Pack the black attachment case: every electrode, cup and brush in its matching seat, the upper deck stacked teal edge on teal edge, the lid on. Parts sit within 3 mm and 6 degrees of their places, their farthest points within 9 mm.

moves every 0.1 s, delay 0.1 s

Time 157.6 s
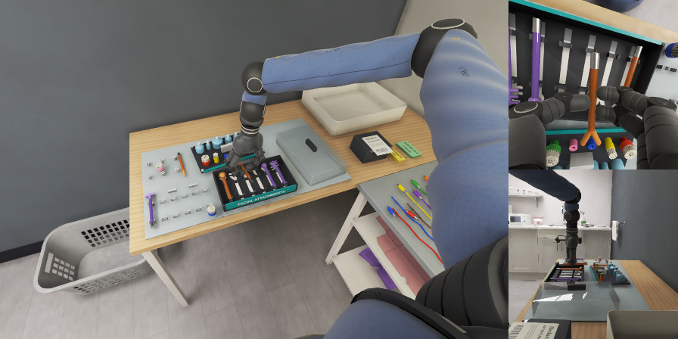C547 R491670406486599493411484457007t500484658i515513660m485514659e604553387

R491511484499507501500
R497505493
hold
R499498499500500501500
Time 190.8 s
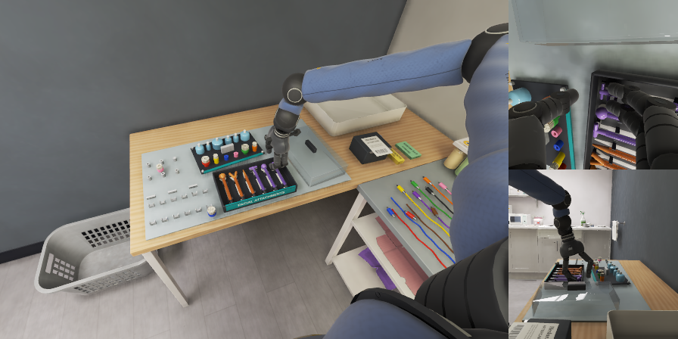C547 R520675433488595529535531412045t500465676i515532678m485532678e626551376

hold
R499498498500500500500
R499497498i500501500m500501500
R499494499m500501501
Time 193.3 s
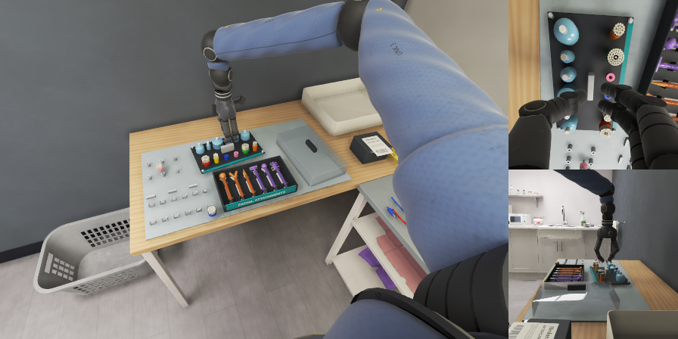C547 R474661450500600500542500409019t500479676i515521678m485519678e561539395

Rm500501500
hold
hold
hold
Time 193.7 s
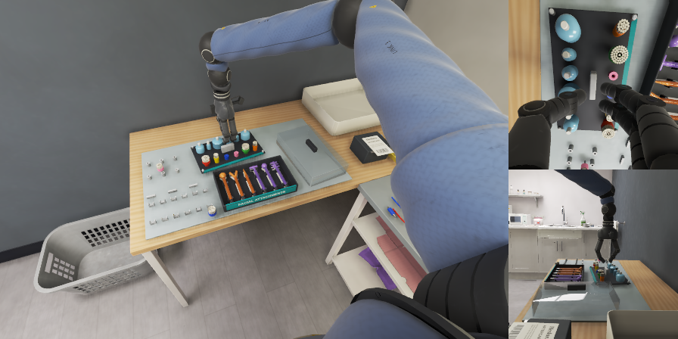C547 R473661451500600500542500409020t500478677i515521678m485520678e559538395

R499505498
R500511498
R500515499
R500516499
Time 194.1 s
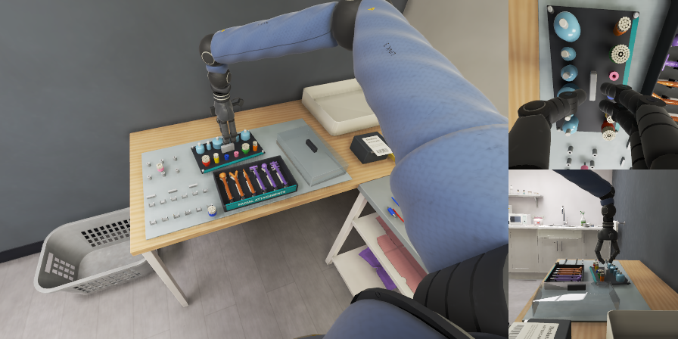C547 R473664451500600500542500409021t500478677i515521678m485521678e559540395

R500516498
R500514498
R499511499
R499510498
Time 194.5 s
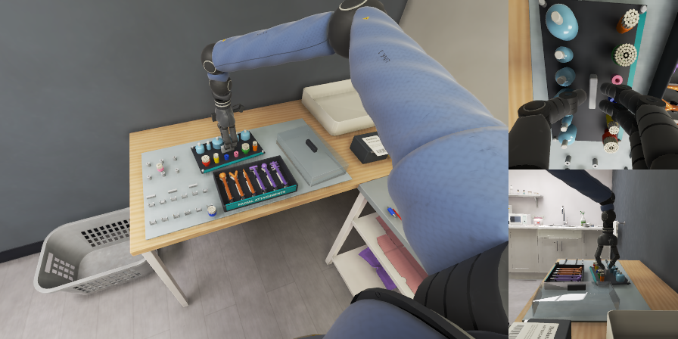C547 R473671451500600500542500409021t500478677i515521678m485521678e558544395

R500506498
R500503499
hold
hold
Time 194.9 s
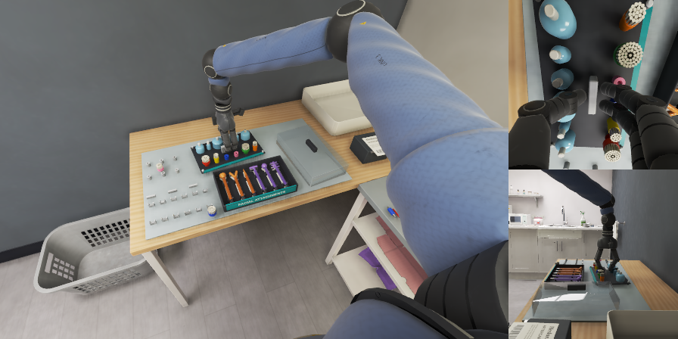C547 R473674451500600500542500409021t500478677i515521678m485521678e558546396

hold
Rt500505500i500495500m500495500
hold
Rt500505500i500495500m500495500
Rt500505500i500495500m500494500
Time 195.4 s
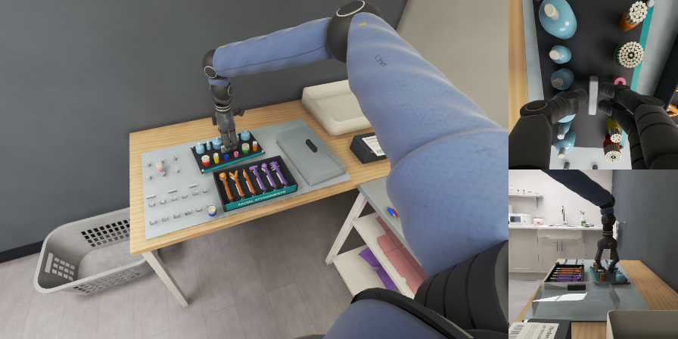C547 R473675451500600500542500409014t500481677i515517678m485518678e558546396

Rt500500499i500495500m500494500
Rt500504498i500497498m500496498
Rt500513494i500491495m500491495
Rt500522490i500486493m500486493
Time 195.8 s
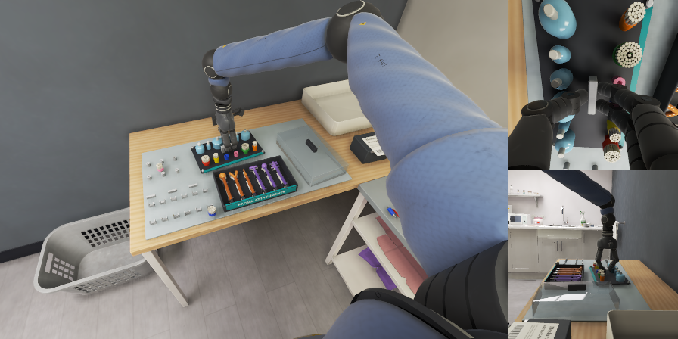C547 R473675451500600500542500409010t500481677i515514678m485514678e558546396

R500494498t500524489i500484493m500484493
R500488498
R502479495t500522490
R506472488500501500500
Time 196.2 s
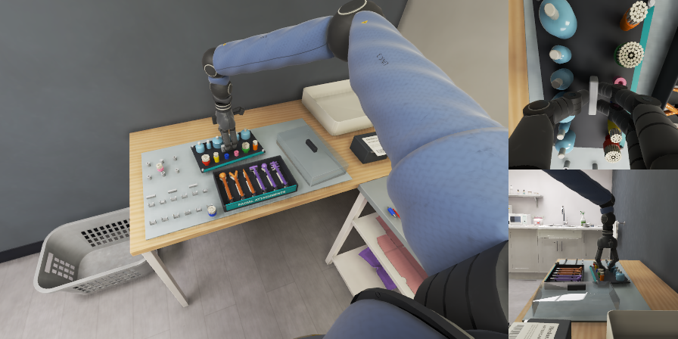C547 R473673451500600500542500409008t500484676i515514677m485514678e558546395

R512468477
R519468468500502500500e533482496
R523474462500502500500e536486495
R524483459500503500500e537492494
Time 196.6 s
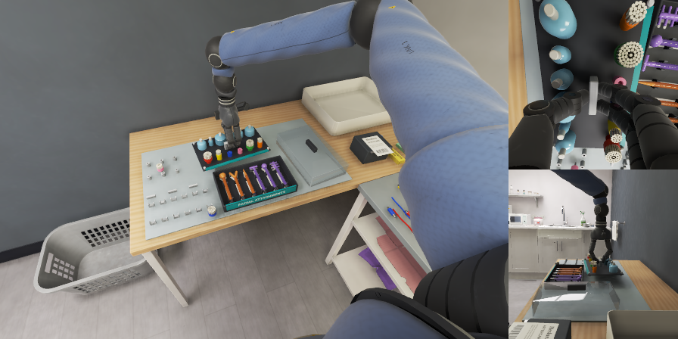C547 R479661441500600500540500408008t500484676i515514677m485514678e569539394

R524492458499503500500e534498494
R524496459499502500500e535500493
R524497460499502500500e532502493
R525498458499502500500e532503492
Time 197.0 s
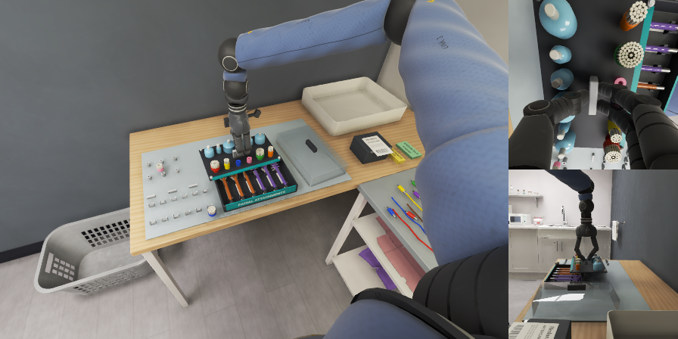C547 R489659424500600501537501407008t500484676i515514677m485514678e585535391

R524498459499502500500e529503492
R524500460499502500500e527505492
R519503467499502500500e523506493
R513507476e516507495
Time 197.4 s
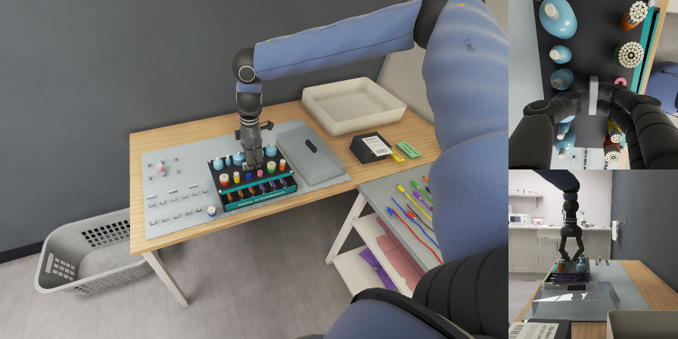C547 R499660408500600500534500406008t500484676i515514677m485514678e598537388

R507507486500501499500
R503502494
hold
hold
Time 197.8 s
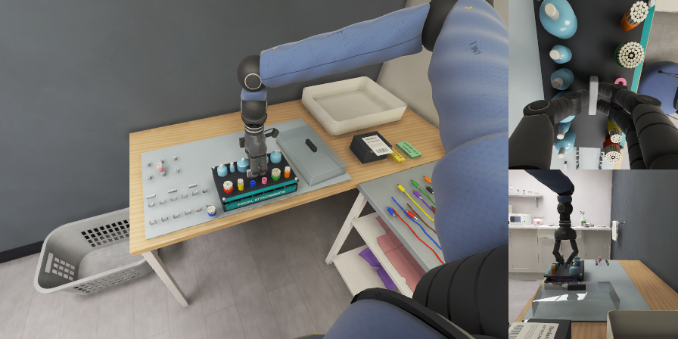C547 R502662403500600500533500405008t500484676i515514677m485514678e602537387

hold
R499500499500500501500
R499503499
R500505499
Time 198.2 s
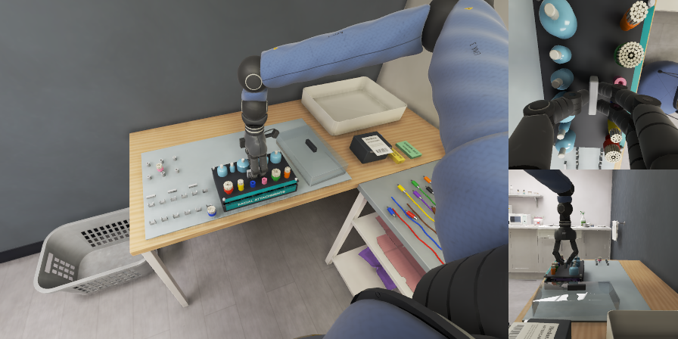C547 R502663403500600500533500405008t500484676i515514677m485514678e602538387

R500505499501501500500
R499504499
R499503499
R499501499
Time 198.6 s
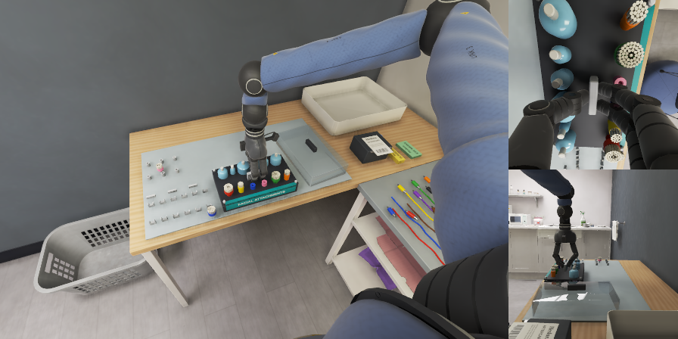C547 R502666404500600500532500405008t500484676i515514677m485514678e602540387

R500500498
hold
hold
hold
R499499499t500511495i500492497m500491496
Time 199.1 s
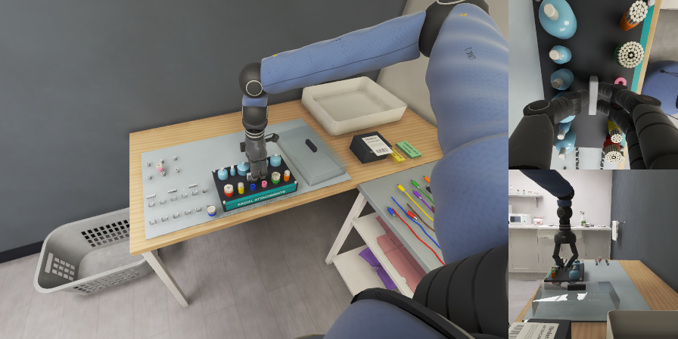C547 R502667403500600500532501405008t500484676i515514677m485514678e602541387

Rt500499500i500499500m500499500
Rt500498500i500501500m500501500
Rt500498500i500503500m500503500
Rt500497500i500504500m500504500
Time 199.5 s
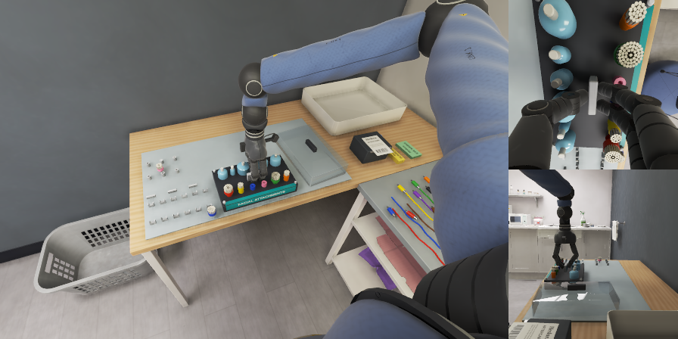C547 R502667404500600500532501405012t500481676i515515678m485516678e602541387

hold
hold
Rt500499500i500502500m500502500
R500495499t500499500m500502500
R500488499i500502500
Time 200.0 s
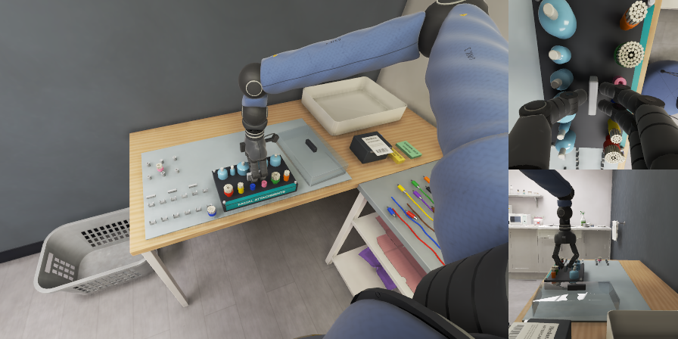C547 R502667404500600501532501405018t500479676i515519678m485519678e602541387

R499480498
R498474498500499500500
R494477494500497500500e500487499
R486486487500494500500
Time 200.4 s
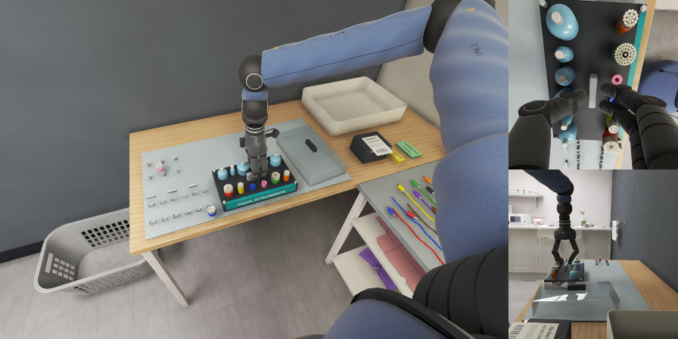C547 R502660403499600501532501405020t500478676i515521678m485521678e603538386

R475494477500490500500
R463498468500485499500
R456499462500481499500e458497512
R452499458499479500500e454498512
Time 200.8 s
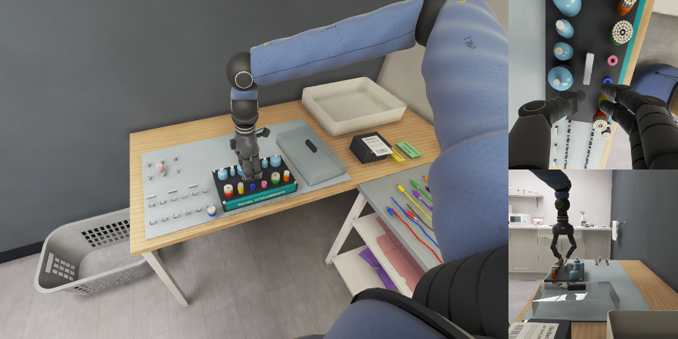C547 R493657395499600501545501411020t500478676i515521678m485521678e594535389

R453500457499479500500e451499510
R454503459500480500500e449502509
R461513464500483500500e454509507
R470521473499487500500
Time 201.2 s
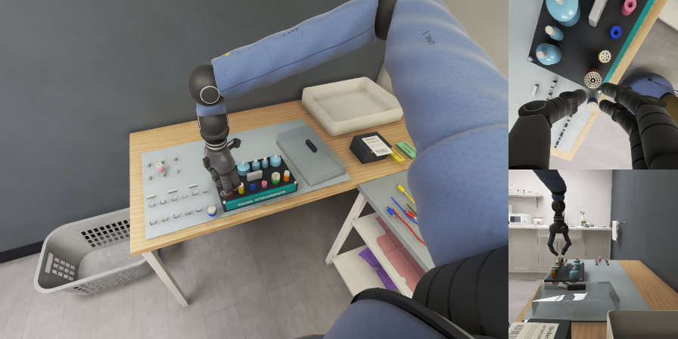C547 R476658380500600500567500426020t500478676i515521678m485521678e573534394

R481525483499492500500
R491520492500496501500
R497512496
hold
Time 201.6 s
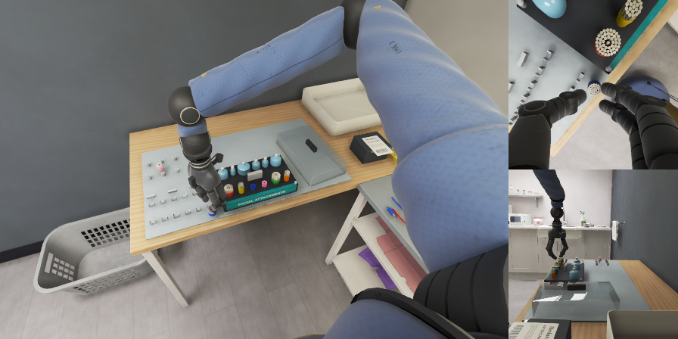C547 R465666371501600500578499438020t500478676i515521678m485521678e561539395

hold
hold
R500504499t500495500i500504500m500504500
R500509499
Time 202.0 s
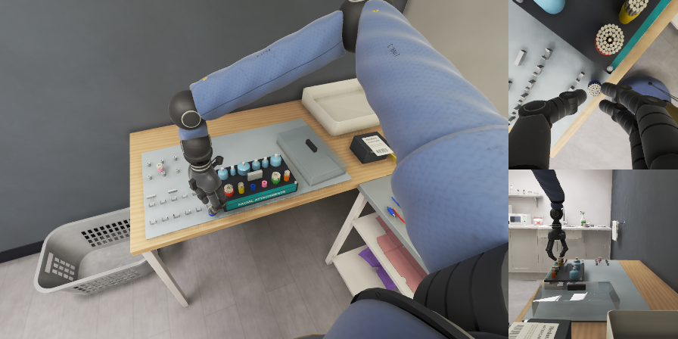C547 R465668370500600500579500438020t500478676i515521678m485521678e561541395

R500512499t500496500
R500511499m500502500
R500510499
R499509498
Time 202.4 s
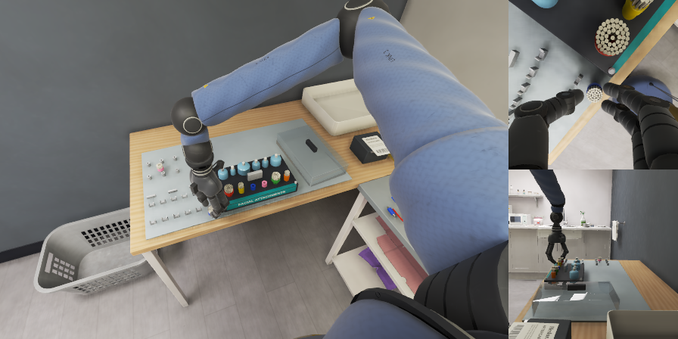C547 R465674370500600500579500438029t500473677i515525678m485525678e560544396

R499506498
R499503499
hold
R500499499
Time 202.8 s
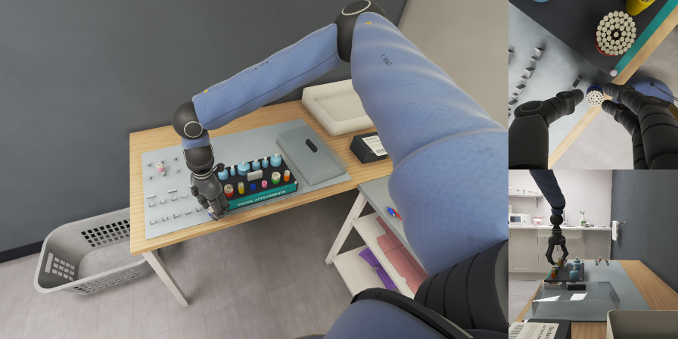C547 R465677370500600500579500438029t500473677i515525678m485525678e560546396

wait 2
Rt500504500i500497500m500496500
Rt500505500i500496500m500495500
Rt500505500i500496500m500495500
Rt500505500i500496500m500495500
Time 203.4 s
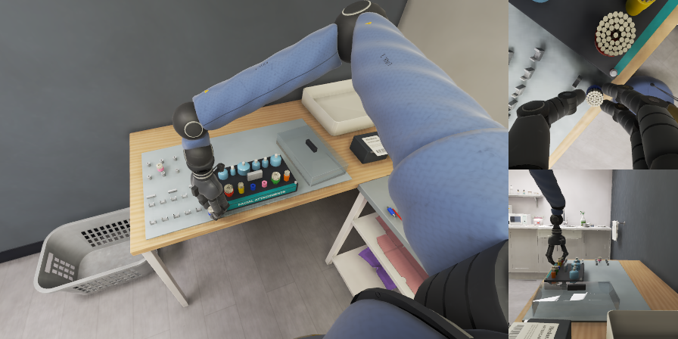C547 R465677370500600500579500438022t500477677i515522678m485522678e560546396

Rt500505500i500496500m500495500
Rt500499500i500496500m500499500
Rt500502499i500499500m500498499
Rt500505498i500498499m500496498
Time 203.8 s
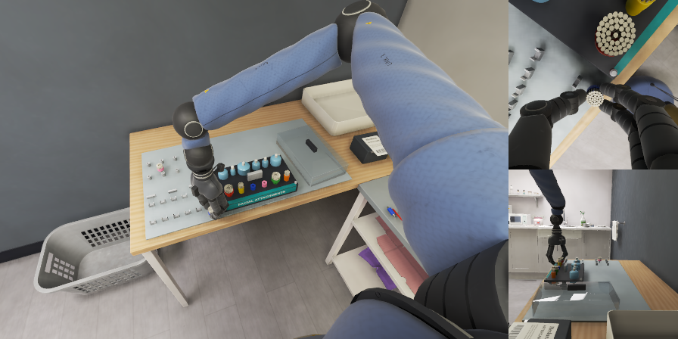C547 R465676371500600500579500438019t500478677i515519678m485520679e560546396

Ri500499499
R499493499m500497499
R499485499i500498499
R500473499e503482498
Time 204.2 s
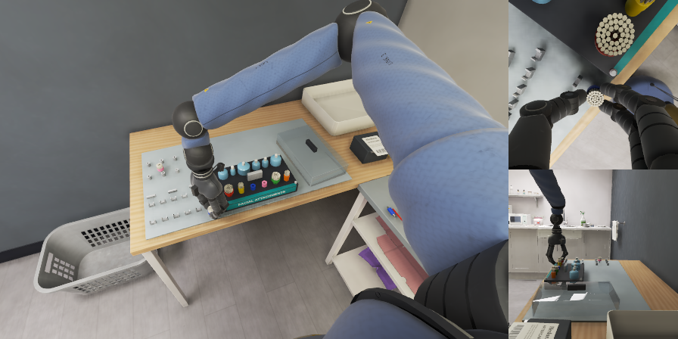C547 R465675370500600500579500438018t500479677i515520678m485520678e560546396

R502464500e509475498
R509457504e517473496
R518458509499498499500m500496499e528474495
R529467517499497499500i500497499e541481494
